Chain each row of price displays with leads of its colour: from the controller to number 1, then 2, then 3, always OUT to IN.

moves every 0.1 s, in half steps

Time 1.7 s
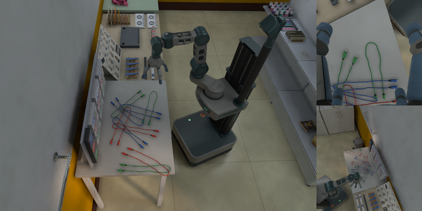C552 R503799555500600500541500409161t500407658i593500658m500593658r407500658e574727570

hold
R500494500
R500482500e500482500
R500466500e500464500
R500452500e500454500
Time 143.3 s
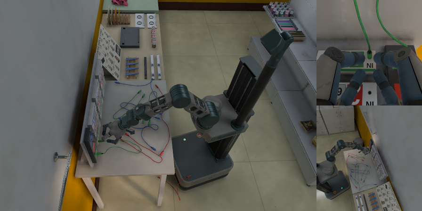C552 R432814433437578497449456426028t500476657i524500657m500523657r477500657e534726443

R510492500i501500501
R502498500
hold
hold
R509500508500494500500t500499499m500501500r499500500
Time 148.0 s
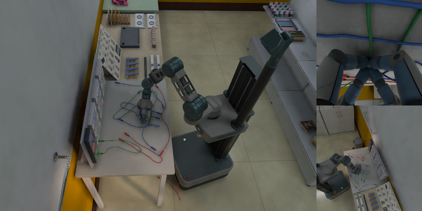C552 R484840482489580441559458431005t500485654i513500654m500509652r490500652e527732501

hold
Rt500507496m500492495
hold
hold
hold
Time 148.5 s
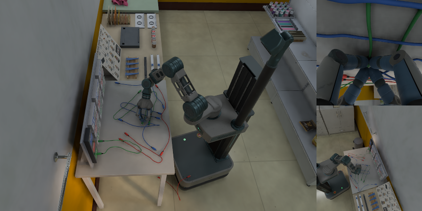C552 R484840482489580441559458431006t500485654i514500654m500509652r490500652e527732501

hold
hold
hold
hold
R500494502
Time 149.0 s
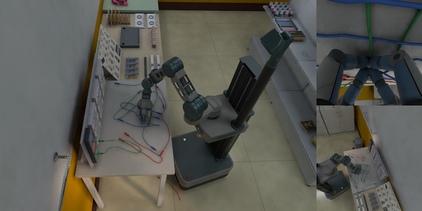C552 R484840482489580441559458431006t500485654i514500654m500509652r490500652e527732501

R502486502
R499472504500502500500
R493462503500506500500
R474458499500518500500
R453460490500532500500
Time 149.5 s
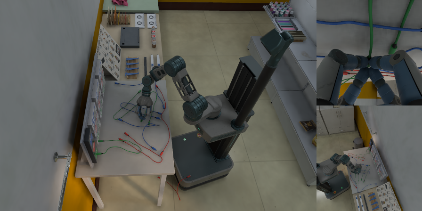C552 R482832483486580442555458428006t500485654i514500654m500509652r490500652e529728499

R427472478500548500500
R407484468500562500500
R392496461500570500500t500509495i485500490m500490493r510500494
R386502458502574500500t500512493i481500487m500486490r514500491
R387506456502574500500t500514492i477500484m500482487r518500488
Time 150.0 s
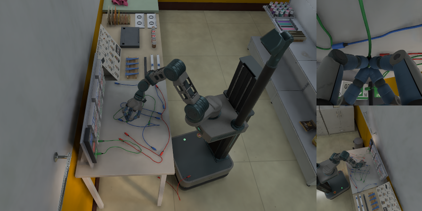C552 R457829475459581458509458410006t500485654i514500654m500509652r490500652e528725486

R386508458502574500500t500517490i473500481m500479485r521500485
R396510462502568500500t500519488i470500477m500475481r524500482
R409510466504560501500t500522485i466500473m500472477r527500478
R434506474503544503500
R457504483502530502500
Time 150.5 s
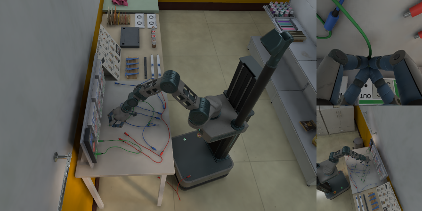C552 R433831467444581484463459417004t500485654i513500654m500508651r491500651e521729468

R479502493m500473478
Rt500520487i469500476m500475480r524500481
R498500500502502500500t500515491i476500483m500482487r518500488
R500500500t500510495i483500489m500489493r510500493
Rt500507497i487500492m500493496r506500496
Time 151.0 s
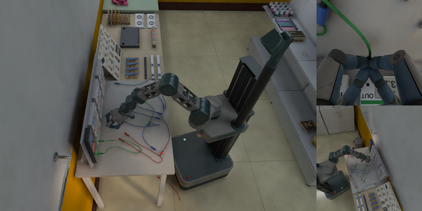C552 R429831465442581491455459421005t500485654i513500654m500509651r491500651e520730465

hold
hold
hold
R502502502e504504499
Re502508498
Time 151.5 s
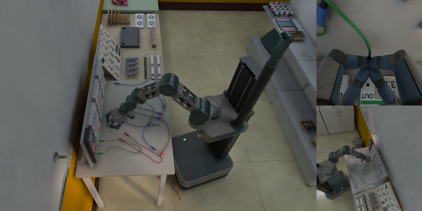C552 R429831466442581491455459421006t500485654i514500654m500509652r490500652e520730465

hold
hold
hold
hold
R491484496500500502500
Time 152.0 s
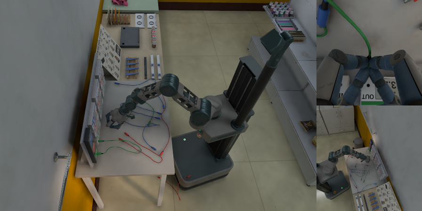C552 R430831466442581491455459421006t500485654i514500654m500509652r490500652e521731465

R481470494499500504500
R473462492499498506500
R469466491499498506500
R473478494499500504500
R478492497
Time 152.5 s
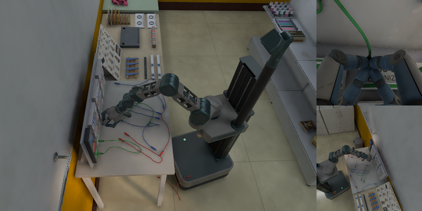C552 R423824464439579490457457421006t500485654i514500654m500509652r490500652e520730464

R485496501499500506500
R487494501498500510500t500509495i485500491m500490494r510500494
R484492499t500512493i480500487m500486490r514500491
R480494500497500505500t500514491i476500484m500482487r518500488
R479494504489500504500t500517489i473500480m500479484r521500484
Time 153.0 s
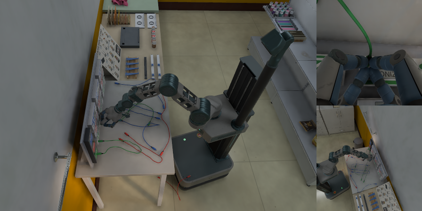C552 R421823463437577488459454421006t500484654i513500654m500509651r490500651e520731465

R480496506481500504500t500520487i470500477m500476481r524500481
R484496507475500503500t500523485i467500474m500473478r527500478
R490496508477500501500
R491498504495500503500
R490498498518500504500
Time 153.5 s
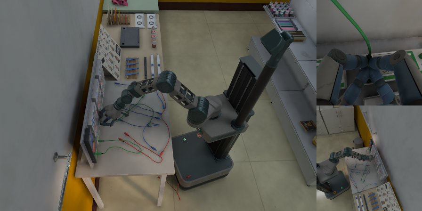C552 R419822464437574477458443430006t500484654i513500654m500508651r491500651e517732471

R491498494530500504500
R489498494534500505500
R489498496527502506500
R488498498516502503500
R487498501500500502500
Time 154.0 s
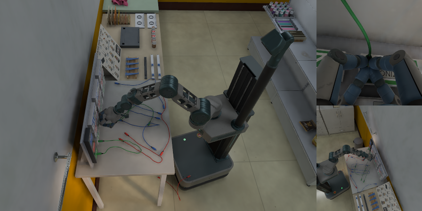C552 R419822463436577494459460418006t500484654i513500654m500508651r491500651e519731462

R487498505489500504500
R487498505487500503500
R485498501
hold
hold
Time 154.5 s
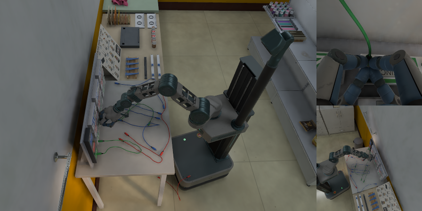C552 R419822464437577489459455421006t500484654i513500654m500508651r491500651e519731465

R485498503489500504500
R485498505479500504500
R484498507472500504500
R485498505474502505500
R484498501493500505500
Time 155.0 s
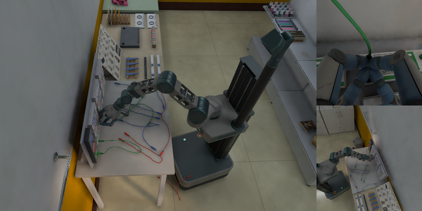C552 R419822464437575477458443430006t500484654i513500654m500508651r491500651e517732472

R484498497515500505500
R483498492529500506500
R483498492533500507500
R483498492529500506500
R482498496519500506500
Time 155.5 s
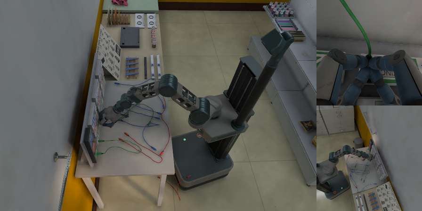C552 R419822463437577493459459419006t500484654i512500654m500508651r491500651e519731463

R482498500501500506500
R481498504489500506500
R481498504487500505500
R481498504491500504500
hold
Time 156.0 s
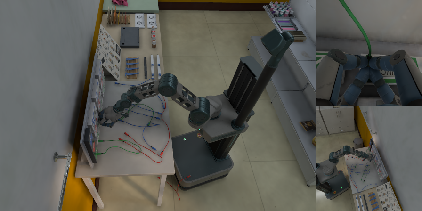C552 R419822464437577489458455421006t500484654i513500654m500508651r491500651e518731465

hold
R487498501
R494498501
R500498500
R506500501
